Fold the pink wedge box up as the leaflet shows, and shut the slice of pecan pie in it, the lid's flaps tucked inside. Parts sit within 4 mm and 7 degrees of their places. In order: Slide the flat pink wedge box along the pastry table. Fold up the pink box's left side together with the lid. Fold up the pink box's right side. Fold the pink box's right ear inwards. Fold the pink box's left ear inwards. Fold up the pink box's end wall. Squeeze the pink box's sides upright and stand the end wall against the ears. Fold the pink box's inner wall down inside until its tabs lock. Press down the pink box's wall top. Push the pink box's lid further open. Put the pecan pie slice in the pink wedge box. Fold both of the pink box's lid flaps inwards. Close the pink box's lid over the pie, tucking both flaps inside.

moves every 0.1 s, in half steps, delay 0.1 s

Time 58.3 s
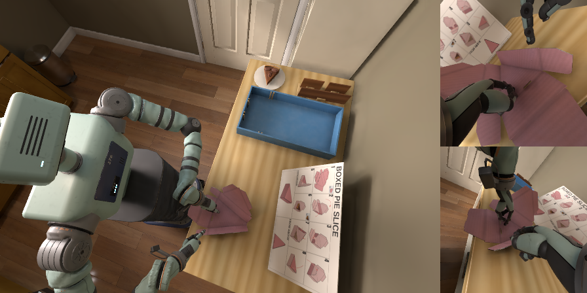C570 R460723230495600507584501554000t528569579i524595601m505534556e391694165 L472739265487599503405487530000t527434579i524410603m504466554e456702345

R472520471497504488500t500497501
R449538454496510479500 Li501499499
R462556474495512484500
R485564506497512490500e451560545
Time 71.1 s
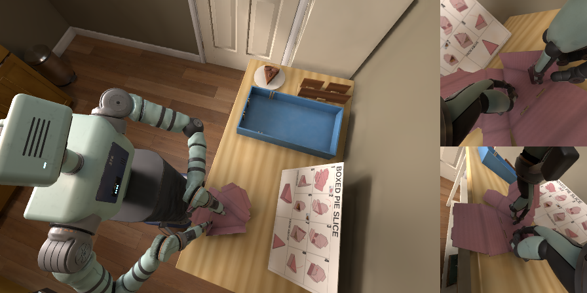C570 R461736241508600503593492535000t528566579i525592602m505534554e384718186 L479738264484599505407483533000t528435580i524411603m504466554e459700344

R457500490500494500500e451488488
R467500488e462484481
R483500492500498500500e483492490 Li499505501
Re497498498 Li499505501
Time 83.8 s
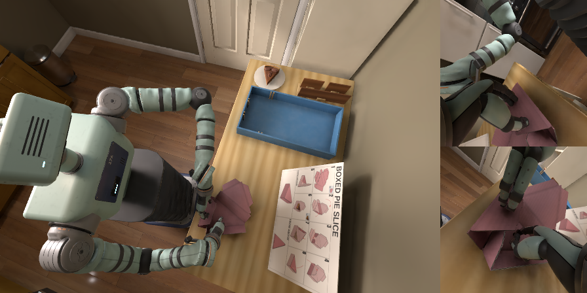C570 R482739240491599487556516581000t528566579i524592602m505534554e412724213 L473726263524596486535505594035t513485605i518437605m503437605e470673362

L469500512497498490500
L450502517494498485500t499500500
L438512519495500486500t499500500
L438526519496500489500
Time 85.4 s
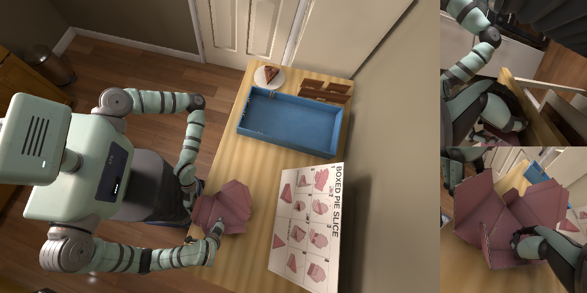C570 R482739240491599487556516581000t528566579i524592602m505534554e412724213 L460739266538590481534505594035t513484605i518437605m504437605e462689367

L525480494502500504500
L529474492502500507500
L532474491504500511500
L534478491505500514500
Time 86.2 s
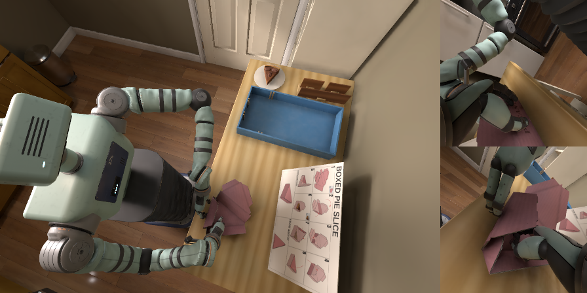C570 R482739240491599487556516581000t528566579i524592602m505534554e412724213 L471732263526595485534505594035t513484605i518437605m503436606e470675362

hold
L489502504500500497500
L477506508498500493500m500501500
L473508510496500492500
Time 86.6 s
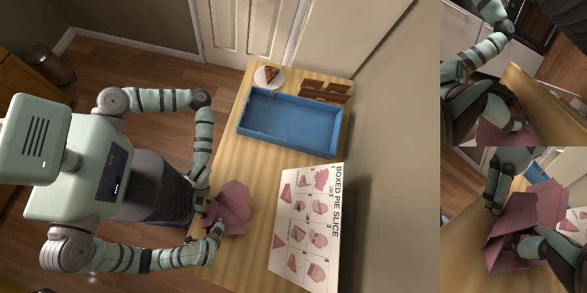C570 R482739240491599487556516581000t528566579i524592602m505534554e412724213 L470733263528595485535505594035t513484605i518437605m503437606e470675362

L473510510497498490500
L470510510497496490500m500500499
L467508510497492490500
L466504512498488493500
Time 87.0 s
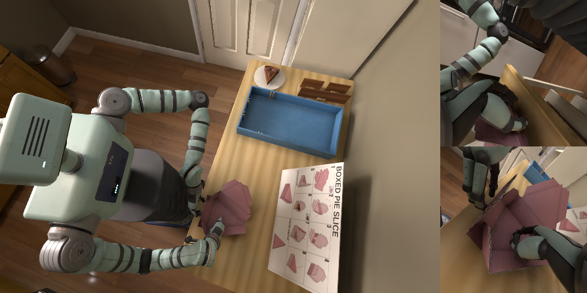C570 R482739240491599487556516581000t528566579i524592602m505534554e412724213 L463735266535592484533504594035t513484605i518437605m503437605e466682365

R497504500 L468502513497484498500t500501500i500499500m500499500
R497484500496502502500 L480500510494480508500
R500460503500502500500 L491498508488476516500t500502500i500498500m500498500
R517440500507500498500i500501500 L495498506486474519500i500499500
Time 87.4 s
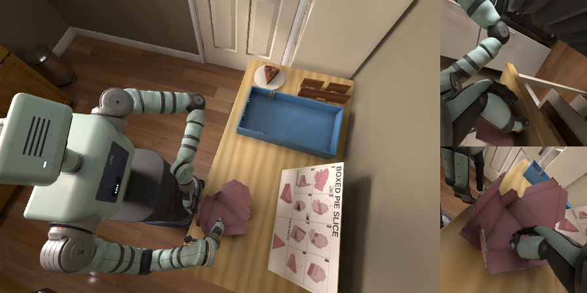C570 R482736240491599487557516581000t528566579i523590603m505534554e412724212 L458736268535592485519509598036t513485605i518436605m503437605e461691368

R536434499512498494500e548472493 L492498507486474519500t500502500i500499500m500498500
R565446504516496495500i501502499e563466513 L492498507487476518500i500499500
R590462510518496499500e576458525 L494500505487474518500t500502500i500498500m500498500
R603478510515496504500e583446530 L495500504487474518500
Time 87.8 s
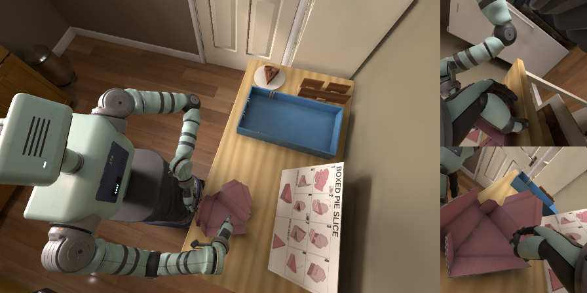C570 R493725241493600497555506583000t528566579i524592602m505534554e422718211 L457736269525595481498520598040t513487605i518435605m503434605e455698373

R606492509511494506500e582434527 L495498504487472518500t500502500i500498500m500498500
R597514511507494508500e576426515 L494498505486470515500
R582528511504498508500e566428515 L490498503488470513500t500502500i500498500m500498500
R546520505502500504500 L490498500490470510500
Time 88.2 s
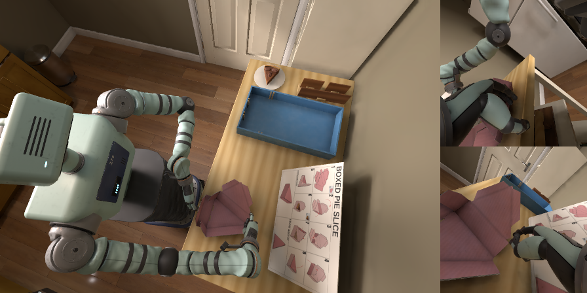C570 R517726244485599505552504585000t528566579i524592602m505534554e444700217 L456736270516595475470529591044t513489605i518433605m503432605e443709375

L490498497492468507500t500502500i500498500
L490498497494466505500
L490498497493466502500t500502500i500498500m500498500
L491498496496466499500
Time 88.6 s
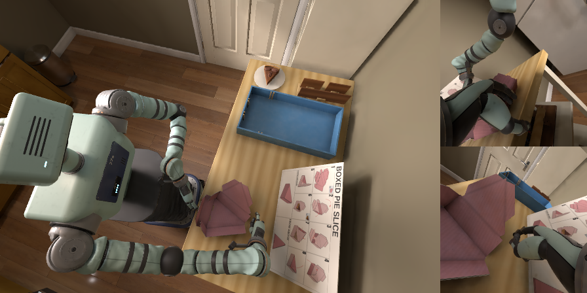C570 R519727244485599505552504585000t528566579i524592602m505534554e445698217 L454736269518595474450531581047t513490605i518431605m503431605e434717372

R499500502 L492500494498464499500t500502500i500498500m500498500e444540461
L492500494498464499500i500499500
L490500493498466499500t500502500i500498500m500498500
R497496500 L492498491498466499500i500499500
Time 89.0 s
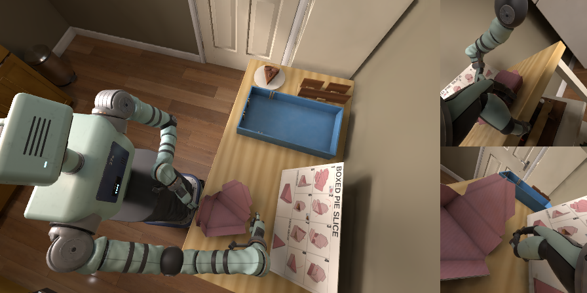C570 R519728244485599505552504585000t528566579i524592602m505534554e445698218 L453737268524594477430533564051t512492605i518429605m503429605e421726364

L492498491500466497500
L494498495500480497500
hold
L499498502500500500500
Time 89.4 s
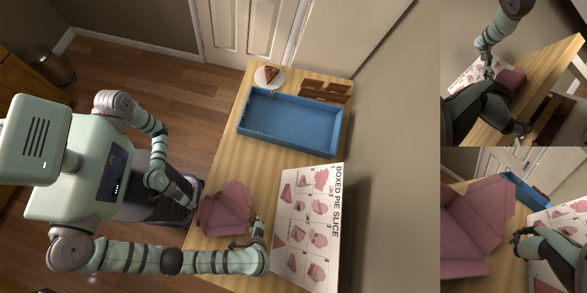C570 R519727244485599505552503585000t528566579i524592602m505534554e445698218 L452736267529594482420534549053t512493605i518428605m503428605e409731355

hold
hold
hold
R496496499
R494496501
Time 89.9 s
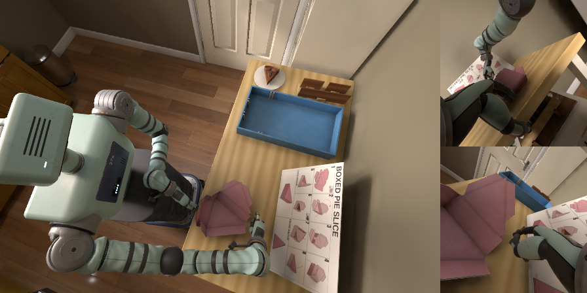C570 R519728244485599505552503585000t528566579i524592602m505534554e445698218 L452737267529594482420534549053t512493605i518428605m503428605e409731355

hold
R497496500
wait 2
Rt500498502i500501499
Rt500482517i498506497m499501511
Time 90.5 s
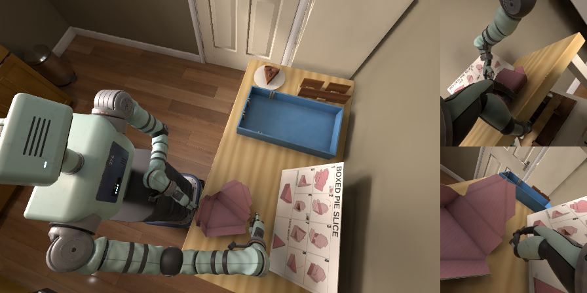C570 R519727244485599505552503585000t528566579i524592602m505534554e445698217 L452737267529594482420534549053t512493605i518428605m503428605e409731355

Rt497448528i496512493m499518534
Rt489419515i494515490m499552542
Rt486422495i495512491m499573525
Rt490450485m499558504
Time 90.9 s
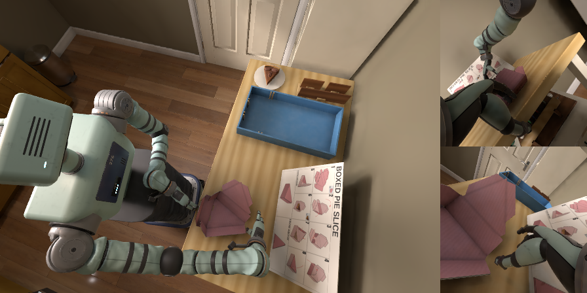C570 R519727244485599505552503585065t522506606i520605594m504563596e445698217 L452737267529594482420534549053t512493605i518428605m503428605e409731355

Rt494475486m500528494
Rt499491493m500512494
Rt499496496
hold
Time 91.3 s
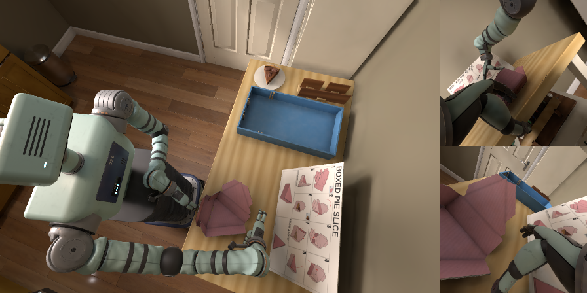C570 R519727244485599505552503585080t514469591i518610590m503608592e445698217 L452737267529594482420534549053t512493605i518428605m503428605e409731355

R496498502 L500498500500498500500
R490514513503498510500t499500499 L502498494500488500500
R481534526506496519500 L504498488500476500500
R469536524507496520500e502500501 L504498491500480500500
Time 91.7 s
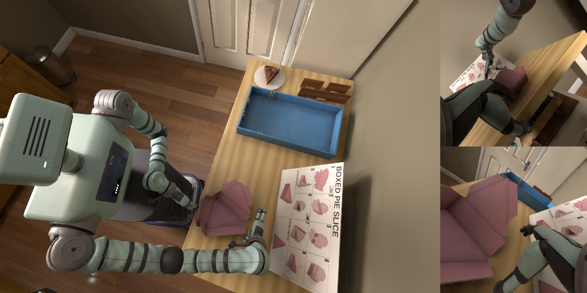C570 R518730246480598506551505586080t513469589i518610590m503610591e445698218 L453737266530594484417534544053t512493605i518428605m503428605e408731353

R461526518507496520500t500501501i500498501m500499501e493508492
R462516514506498515500t500502502e488516496
R468508513t500501501i500499501
R478500509500500503500t500504504i500497503m500495504 L501496498500496500500
